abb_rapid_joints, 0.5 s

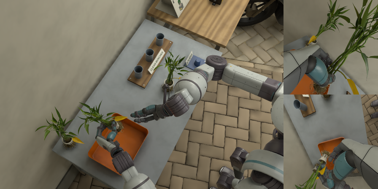R joints 104 5 -65 103 -132 92 38, 729 272 304, 72 64 -27, -12 -26 -96, 32, tips 21 32 153, 30 84 155, 6 85 154. L joints 62 63 -26 101 71 -39 93, 838 365 212, 42 -85 -31, -78 -52 34, 20, tips 21 -37 152, 33 -78 155, 9 -77 154. Torso joints 401. Base. Camera 426 689 1598, 24 -37 -90, -82 -57 2
T_ROB_R: MoveAbsJ [103.8,5.5,-64.5,103.2,-132.2,92.3,37.6], vmax, fine, tool0;
T_ROB_R: g_MoveTo 32.4;
T_ROB_R: Set_thumb [21.3,31.5,153.3];
T_ROB_R: Set_index [29.7,83.9,154.6];
T_ROB_R: Set_middle [5.9,84.8,154.1];
T_ROB_L: MoveAbsJ [61.7,62.8,-26.1,101.4,71.5,-39.5,92.6], vmax, fine, tool0;
T_ROB_L: g_MoveTo 19.9;
T_ROB_L: Set_thumb [21.0,-37.2,152.5];
T_ROB_L: Set_index [33.1,-78.3,154.6];
T_ROB_L: Set_middle [8.9,-76.8,154.0];
Set_torso [401.3];
Set_base [0.0,0.0,0.0];

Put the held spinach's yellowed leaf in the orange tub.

T_ROB_R: MoveAbsJ [104.2,1.8,-65.5,93.8,-134.4,87.4,35.5], vmax, fine, tool0;
T_ROB_R: Set_thumb [21.3,31.0,152.7];
T_ROB_R: Set_index [29.7,84.1,154.7];
T_ROB_R: Set_middle [5.9,84.2,154.2];
T_ROB_L: MoveAbsJ [61.7,62.9,-26.1,101.5,71.4,-39.5,92.7], vmax, fine, tool0;
T_ROB_L: g_MoveTo 5.4;
T_ROB_L: Set_thumb [26.4,-66.3,142.4];
T_ROB_L: Set_index [31.4,-62.4,149.5];
T_ROB_L: Set_middle [7.9,-62.6,147.7];
Set_base [0.0,-0.1,0.0];
